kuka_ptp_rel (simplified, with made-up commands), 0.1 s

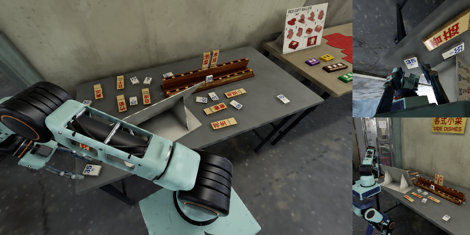R joints -44 64 10 62 -11 95 -1, 353 337 848, -36 -52 -77, 82 -57 0, 59. Torso joints 331. Base. Camera -15 99 1459, 53 -29 -80, -48 -88 0

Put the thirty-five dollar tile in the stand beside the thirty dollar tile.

PTP_REL {A1 0.05, A2 0.46, A3 -0.05, A4 -0.22, A5 -0.07, A6 -0.24, A7 -0.08}
